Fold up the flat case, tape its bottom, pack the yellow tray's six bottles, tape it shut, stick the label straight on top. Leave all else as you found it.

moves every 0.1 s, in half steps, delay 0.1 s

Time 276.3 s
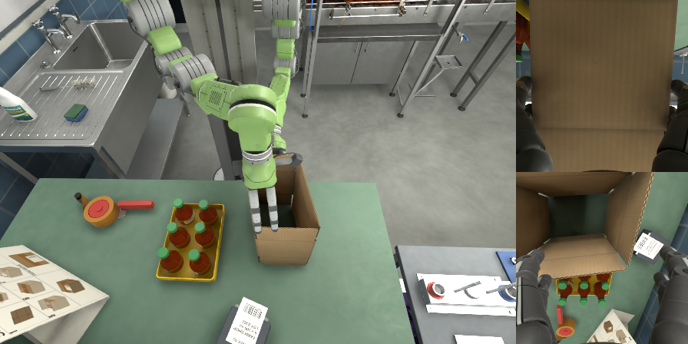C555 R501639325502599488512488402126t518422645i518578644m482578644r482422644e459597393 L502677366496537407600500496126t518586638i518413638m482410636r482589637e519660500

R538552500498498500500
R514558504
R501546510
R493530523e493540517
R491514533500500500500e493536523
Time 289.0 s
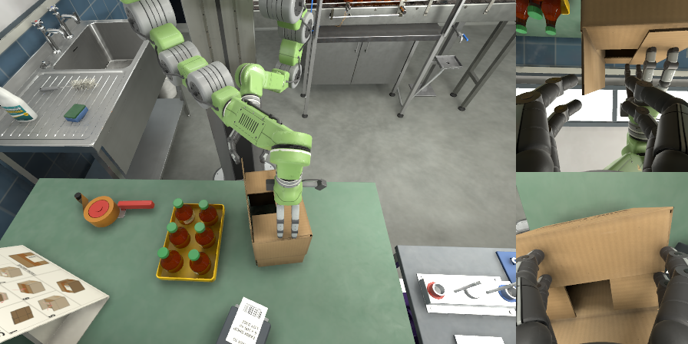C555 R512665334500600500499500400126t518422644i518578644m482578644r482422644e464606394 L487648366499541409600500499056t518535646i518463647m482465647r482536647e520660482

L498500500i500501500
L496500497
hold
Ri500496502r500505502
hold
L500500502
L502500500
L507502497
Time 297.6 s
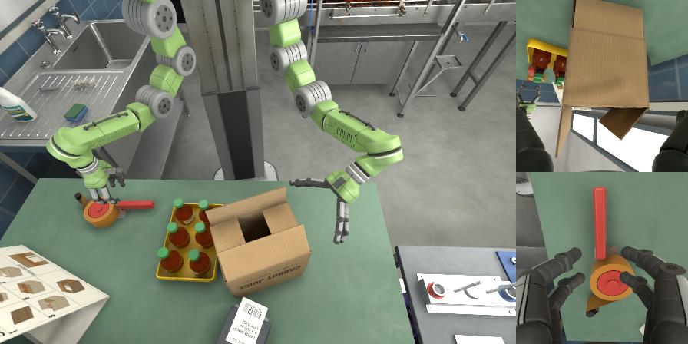C555 R365692365500600500502500400048t519468647i518532647m482532647r482468647e402648431 L529672329426557465543501410126t518601627i518397629m482399629r482603629e539641419

L472508468493524509500
L482504487
hold
hold
hold
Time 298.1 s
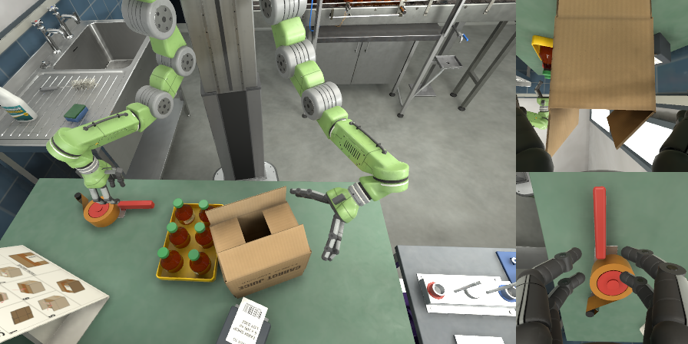C555 R364692366500600500502500400048t519468647i518532647m482532647r482468647e402648431 L526673325420553472533500406126t518601627i518397629m482399629r482603629e541636412

hold
hold
L498500500
L496500499
L498498502
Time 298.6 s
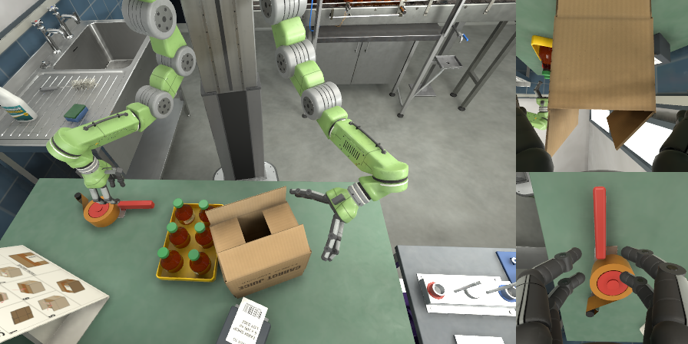C555 R364692365500600500502500400048t519468647i518532647m482532647r482468647e402648431 L526673324420553472533500406126t518601627i518397629m482399629r482603629e541636412

hold
hold
L488504498e497486493
L475510494e491488493
L461514488e483500491
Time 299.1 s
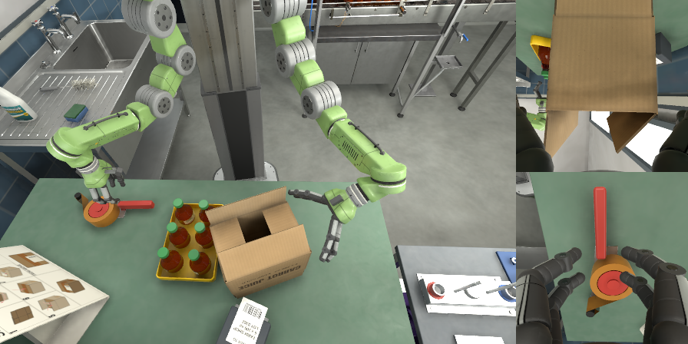C555 R364692365500600500502500400048t519468647i518532647m482532647r482468647e402647431 L523674323420553472533500406126t518601627i518397629m482399629r482603629e540635411

L455518487500500500500t500497502i500504502m500503502r500496502e481510489
L461510488t500492507i500510506m500510506r500490506
L473504494t500488510i500513508m500513509r500487508
L486500498t500488510i500512508m500507505r500503498
Lt500489508i500511507m500496498
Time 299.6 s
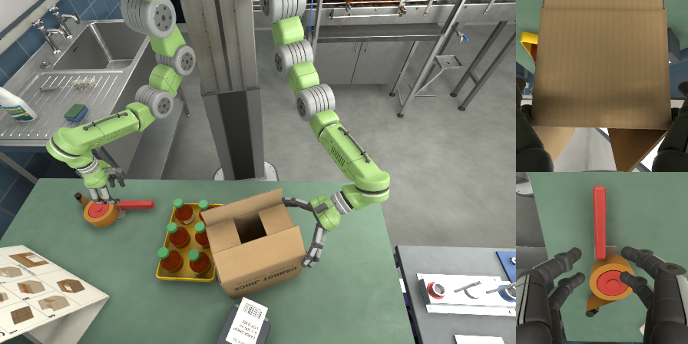C555 R364692365500600500502500400048t519468647i518532647m482532647r482468647e402648431 L515677320420553472533500406126t518590636i518409636m482406634r482595633e536636410

Lt500495504
Lt500500499i500503501m500500499r500498501
Lt500498501i500507503m500507504r500492506
Lt500496502i500508504m500509505r500491507
Lr500493505
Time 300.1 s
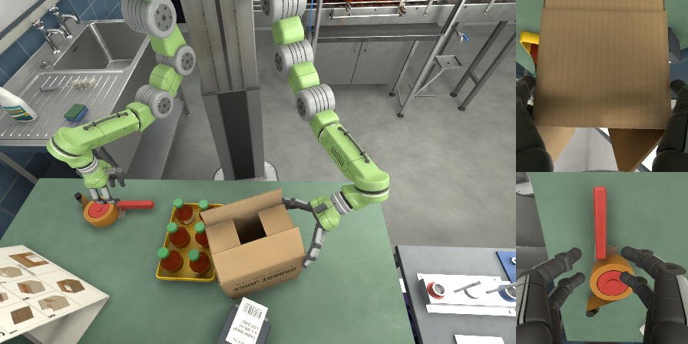C555 R364692365500600500502500400048t519468647i518532647m482532647r482468647e402648431 L515677320420553472533500406126t518587638i518415640m482408635r482596633e536636410

Lt500495502m500503502r500495503
L497500504r500496502
Li500507503
Lr500498501
Lt500496502
Lm500503502r500496503
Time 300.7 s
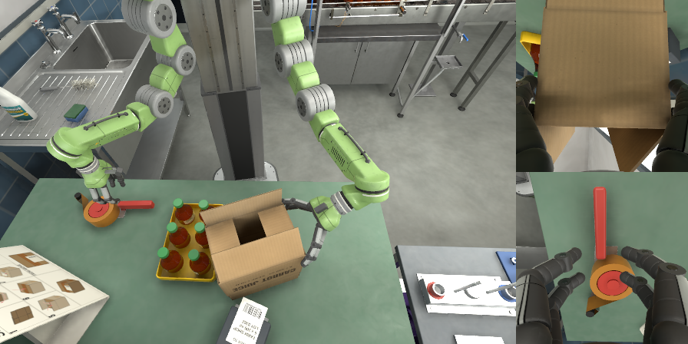C555 R365692365500600500502500400048t519468647i518532647m482532647r482468647e402648431 L515677321420553472533500406126t518586639i518417641m482409636r482595634e536636410

hold
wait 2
R502496500t500498500i500503500m500503500r500497500 L498498502
R512484488498498502500t500492500i500508500m500508500r500492500 Lm500502501
R529470470493494503500t500487500i500514500m500513500r500486500 L497496506
R546452450489488504500t500483500i500517500m500517500r500483500 L502496516500496500500
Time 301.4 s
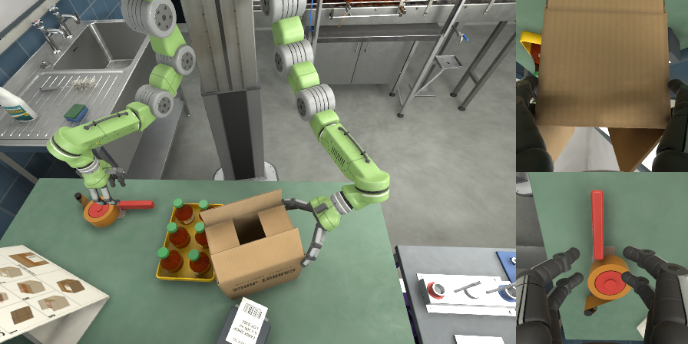C555 R367689362499600498504498400061t519461647i518538647m482538647r482462647e402647430 L515677321420553472533500406126t519585639i518417641m482410636r482595634e536636410

R560438436487486504500t500482500i500519500m500519500r500481500 L510496530500492500500
R567430431485484504500t500482500i500519500m500519500r500481500 L516496545500488500500t500496502i500506503m500503502r500495503
R568430433485484504500t500482499i500519499m500519499r500481499 L516496555500482502500t500497502i500504502m500504502
R572432438486486502500t500482499i500518499m500519499r500482499 L508496554500476502500t500497502i500505502m500505502r500495502
R577434443486486502500t500484497i500517497m500517497r500483497 L501496549500472500500t500493505i500509505m500510505r500489505
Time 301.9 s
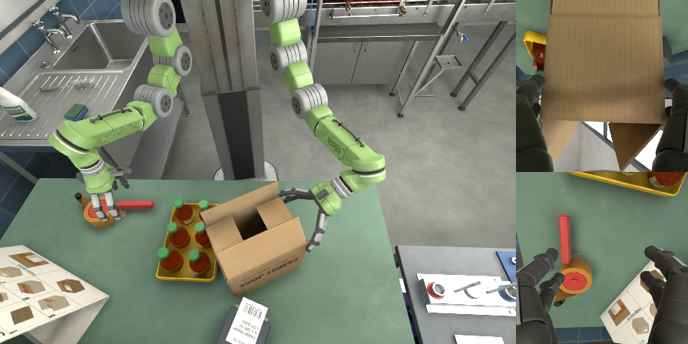C555 R385672343496599486518487403118t519432647i518567647m482567647r482433647e406640421 L518676331425553460547500412126t519581642i518424644m482413638r482590637e532647426

R580436451488488500500t500490498 L492498541500472500500t500492504i500511505m500511505r500489505
R553460471492492499500t500495498 L492500525500482502500t500494503i500507503m500507504r500493504
Lt500496502i500505502m500505503r500494503
Rm500501500 Lt500493503i500508503m500508504r500492504
R500500500500500500500 L500500500500500500500t500505498i500494498m500504503r500503499
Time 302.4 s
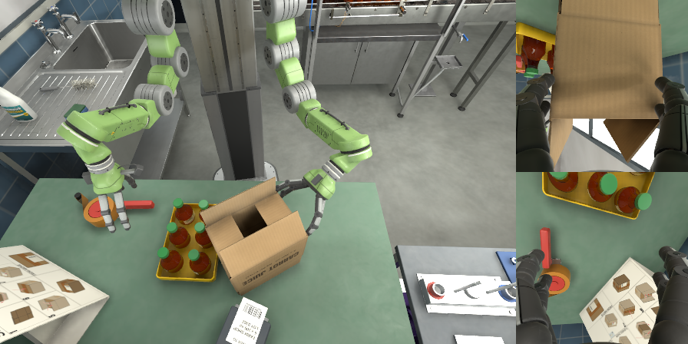C555 R396663336496598479524481405126t519422644i518577644m482577644r482423644e409636417 L517676336431553450559501419121t519571647i518435649m482424644r482578643e528653437

L500498502t500502500m500503503r500500502
R499498504 Lt500502499i500492497m500501501r500496503
L502498502498502502500t500503499i500491497m500496499r500498502
R499498504 L504500501497504504500t500509495i500488494m500490495r500505497
L506500499497504506500t500515491i500484491m500485491r500513492
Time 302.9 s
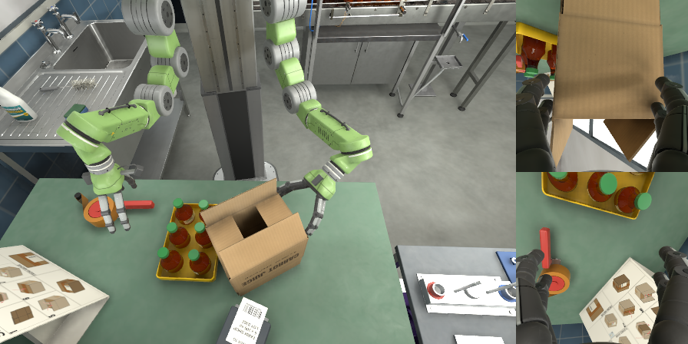C555 R396663336496598479524481405126t519422644i518577644m482578644r482423644e409636417 L518676336430552451558500418126t519577645i518424645m482423645r482578644e528653436

L506500499497504506500t500518488i500481488m500482489r500517489
L506500499495504505500t500518486i500480487m500480487r500520487
L506498499495504505500t500514489i500484490m500484490r500515490
L504500499497506506500
L504498499497506504500i500496497
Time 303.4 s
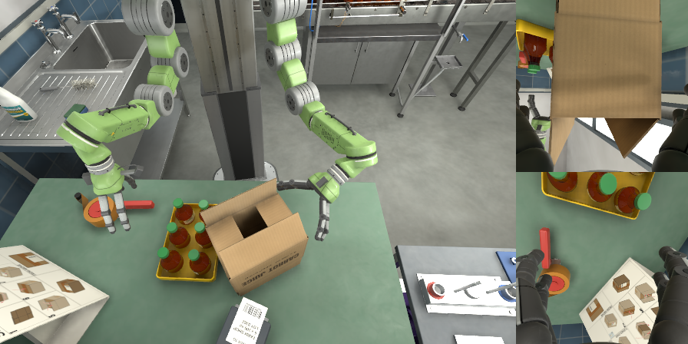C555 R397663336496598480524481405126t519422644i518577644m482578644r482423644e409636417 L519676335425546452554501416126t519601628i518398629m482398629r482601630e531652434

L506500499497504504500m500500499
L506500499495504505500
L506500499495504505500r500501499
L507500497497504506500
L502500498497504506500
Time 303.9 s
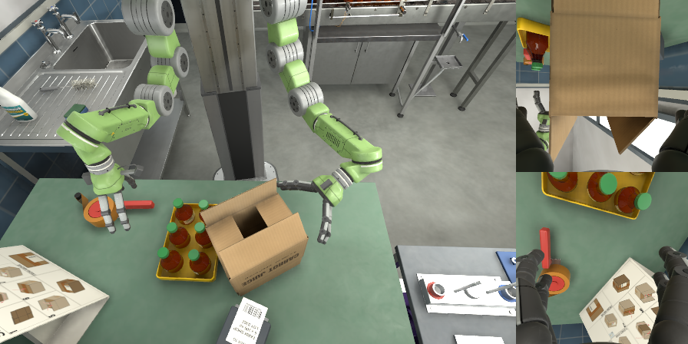C555 R397663336496598480524481405126t519422644i518577644m482578644r482423644e409636417 L521676334421541454550501414126t519601627i518397629m482399630r482601629e533651431

L503498496495504503500
L495500495497504504500
L485500492
L475502488500502502500
L470500485
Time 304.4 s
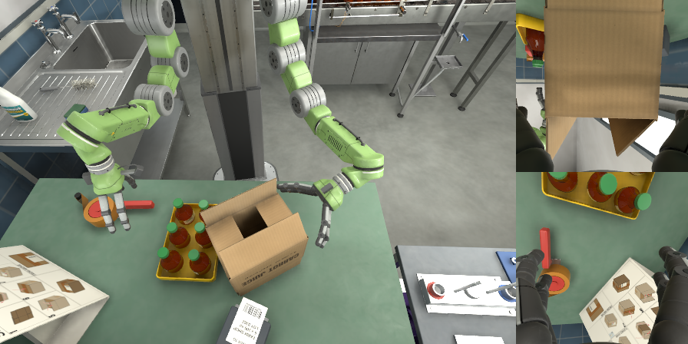C555 R397663336496598480524481405126t519422644i518577644m482578644r482423644e409636418 L518677332418538456548501412126t519601627i518397629m482399630r482601629e534650428

L470500485
L473498488t500499500i500501500m500501500r500499500
L481498493t500493505i500507504m500507504r500493504
L488498496t500488510i500513508m500512508r500488508
L494498499t500488510i500513509m500513509r500501500
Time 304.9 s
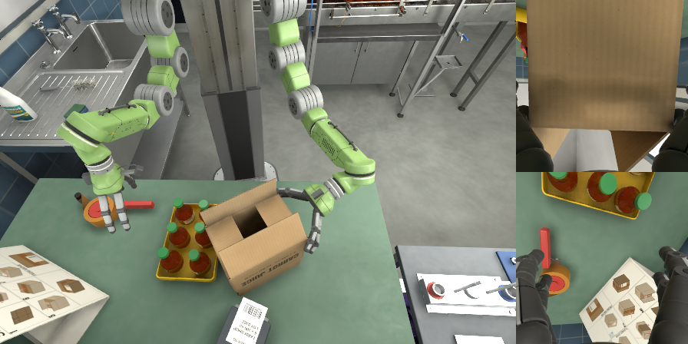C555 R397663336496598480524481405126t519422644i518577644m482578644r482423644e409636418 L512677328418538456547500412126t519596632i518404633m482405633r482596633e532650427

Lt500488509i500512508m500499499r500502498
Lt500500499i500501500m500502501r500496502
Lt500499499i500502500m500506503r500487507
Li500502501m500509506r500491506
Lt500498501m500507505
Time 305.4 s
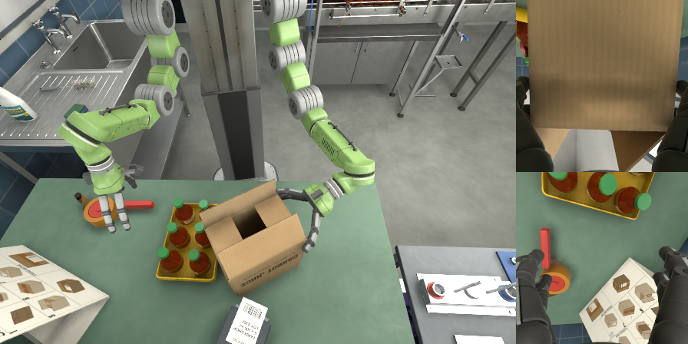C555 R397663336496598480524481405126t519422644i518577644m482578644r482423644e409636417 L512677328418537456548500412126t519589636i518411637m482407634r482593634e532650426

Lm500506504
Lr500492505
Li500502501
hold
Lr500493504
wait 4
L496498501
hold
L503498508500496500500
L514496518500490500500
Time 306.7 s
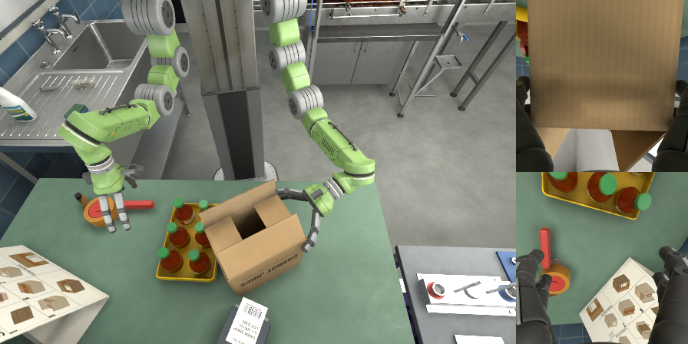C555 R397663336496598480524481405126t519422644i518577644m482578644r482423644e409636418 L512676328418537456548501412126t519589636i518411637m482407635r482593634e531650427

L521494525498482500500
L520494531498476500500
L510496532500470500500
L496496528500466500500i500503501
L481496521500466500500t500498501i500504502m500507504r500493504
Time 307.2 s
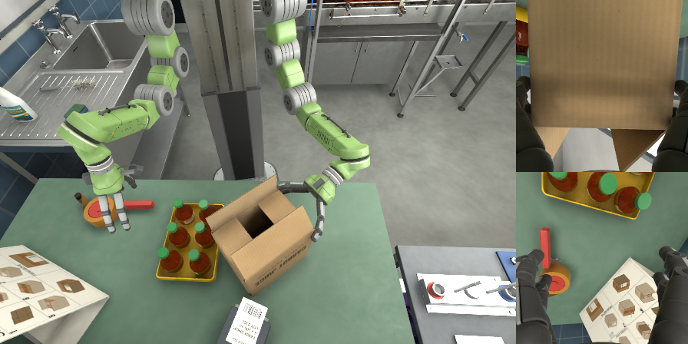C555 R397663336496598480524481405126t519422644i518577644m482578644r482423644e409636418 L516676334430538440565500424126t519589636i518411637m482408635r482592635e525657444

L473498518500464500500t500497502i500505503m500508505r500492505
L471500516500464500500t500496502i500506503m500509505r500491506
L469498516498464500500t500495502i500508504m500510506r500489506
R512492498499502496500 L469498516498464500500t500495502i500509504m500512506r500488506
R534480491495506491500 L469500516500462500500t500495503i500511505m500513507r500487507
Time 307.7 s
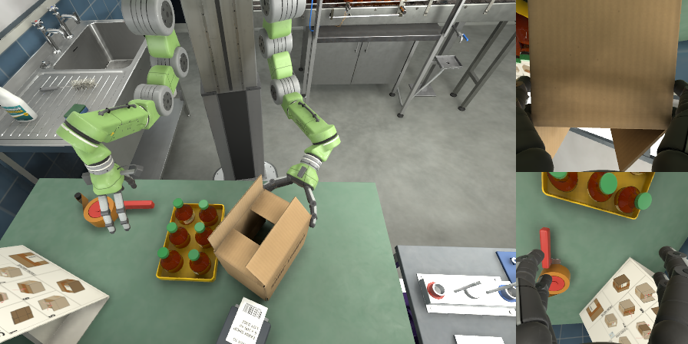C555 R397663336496598480524481405126t519422644i518577644m482578644r482422644e409635417 L509676338454538420587500450126t519588637i518412638m482409635r482591635e514661463

R559466480492512483500 L471500516500462500500t500494504i500512506m500515508r500486508
R585456474489516476500 L471500516498464500500t500493504i500513506m500515508r500485508
R597450472488518472500 L471498516498464500500t500492504i500514507m500516508r500483509
R601450472490518470500 L471498516500466500500t500491504i500516507m500517508r500482509
R602450479494516471500 L475498521500470500500t500490505i500517508m500519509r500480510
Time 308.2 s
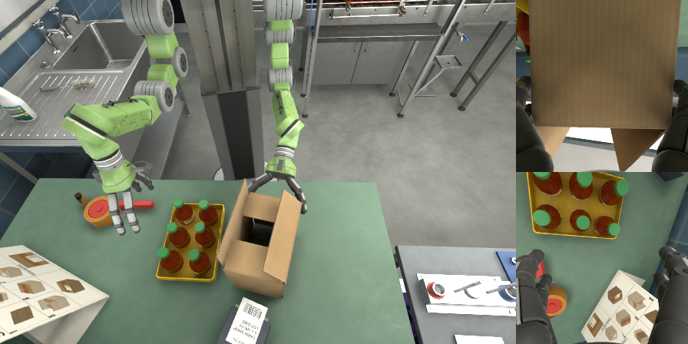C555 R417653329512595471507470405126t519422644i518578644m482578644r482422644e414629415 L502676342484538409599501483126t519588637i518413638m482410636r482591635e513659476

R604450483496514473500 L478498525498472498500t500489505i500519508m500520509r500479510
R605450489498514473500e524478485 L485498532498478500500
R606452495502512474500e527482484 L496498544498486500500m500519509
R609456502503510478500 L506498557500496500500
R610460506505508480500 L514498569500506500500
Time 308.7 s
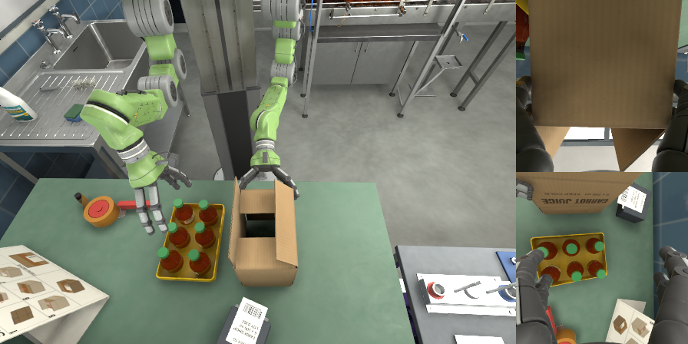C555 R446640325530590468487471405126t519422644i518578644m482578644r482422644e421622411 L498675350502538407600500502126t519587637i518414638m482411636r482591636e517658485

R609464512506506485500 L518500569498510500500
R611470516510504489500 L517504561498510500500
R612478520509500495500 L510506542
R614488525508498501500 L503510519500502500500
R611500530506494513500e564480489 L500508502500502500500
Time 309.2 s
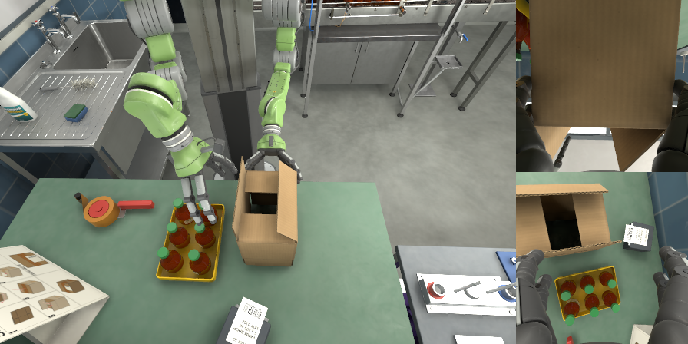C555 R477632329537589473481479404126t519422644i518578644m482578644r482422644e433614408 L502676365496537407600500496126t519587637i518414638m482411636r482591635e518653499

R608512538504490525500
R591520540502488529500 L500504502
R567520538500488528500
R537514526497490520500
R512504512
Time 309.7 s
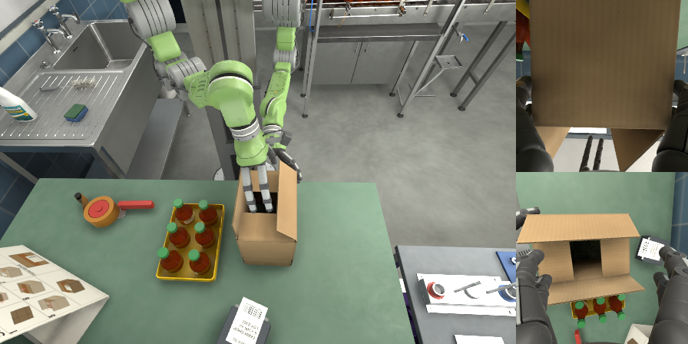C555 R500637338517596479494480402126t519422644i518578644m482578644r482422644e449610408 L502677365495537407600501495126t518587637i518414638m482411636r482591636e518653499

hold
hold
hold
hold
R498500502 L500504502
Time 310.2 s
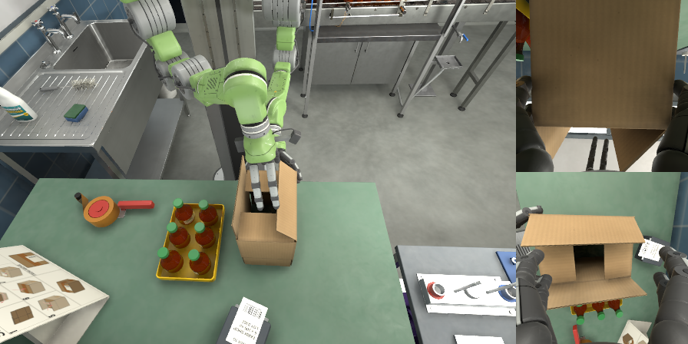C555 R501637338516596478495479402126t519422644i518578644m482578644r482422644e449610408 L502677365495537407600501495126t518587637i518414638m482411636r482591636e518653499

hold
hold
R500500500502500500500t500502502i500501500
R511508496504500501500t500503502i500499501m500499501r500501501
R526520490508502499500t500506503i500493503m500493503r500507503
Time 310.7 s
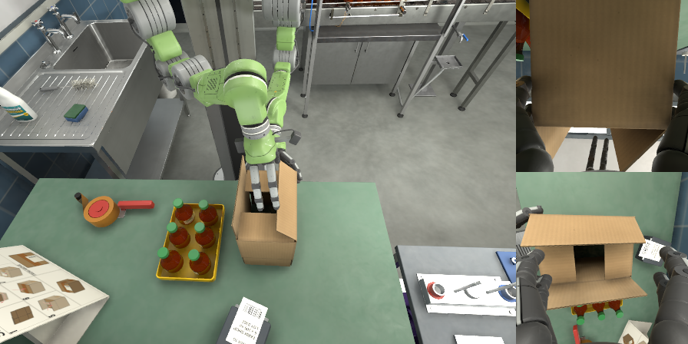C555 R502638338516597480495480402126t519423645i518578644m482578644r482422644e450609407 L502677365495537407600500495126t518587637i518414638m482411636r482591636e518653499

R543532482512502498500t500502501i500497501m500498501r500501501
R552542475514502500500t500503501i500495502m500495502r500505502
R541550480514502504500t500499500i500500501m500500501r500500501
R522556487511502508500r500501500
R505560493511502510500t500499500i500501500m500501500
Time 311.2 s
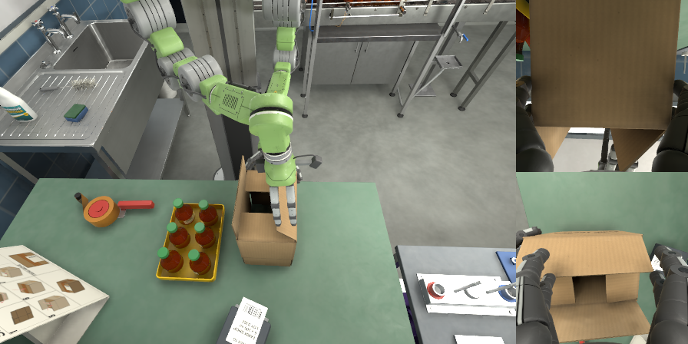C555 R513652333512599493494494400126t519426647i518574647m482574647r482425646e458604398 L502677365495537407600501495126t518587637i518414638m482411636r482591636e518653499

R492560497508502513500
R488558498508500515500
R488552500506500513500r500502501
R492540501503500508500
R494530501501500504500r500503502
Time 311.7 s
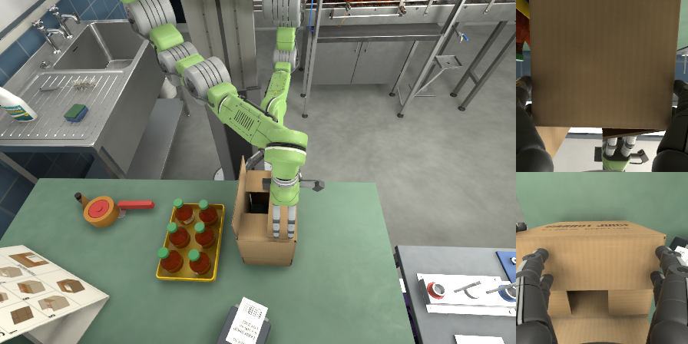C555 R510664332501600500493500400126t519426647i518574647m482575646r482424646e462603393 L502677365495537407600500495126t518587637i518414638m482411636r482591636e518653499

R496522501m500499500r500503502
R496524501
Rm500499500r500504502
R495524503r500505502
Rt500503501
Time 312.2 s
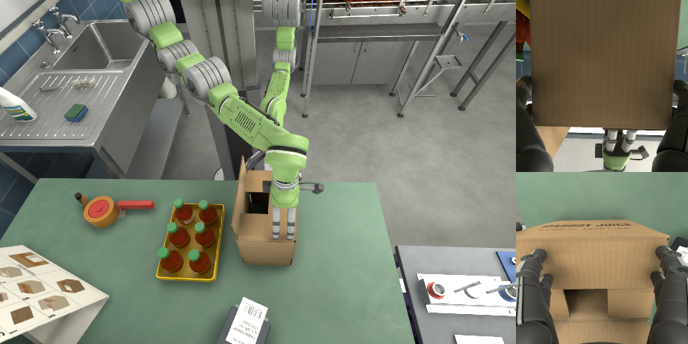C555 R510665332501600500493500400126t518424646i518574647m482574646r482424646e463603393 L502677365495537407600501495126t518587637i518414639m482411636r482591636e518653499

Rr500506503
L500500500500500500500
Rt500504501i500499500m500499501r500507503
hold
Li500519508m500518509
Rt500504502m500498501r500508502
hold
Rt500504502
Ri500498501
Rm500497501r500508503 Lm500517508
Rt500505502 Lt500495502i500509504m500508504r500491505
L500504502t500501500i500499500m500500501r500500501
Ri500498502 Lt500501499i500499499m500499499r500501499
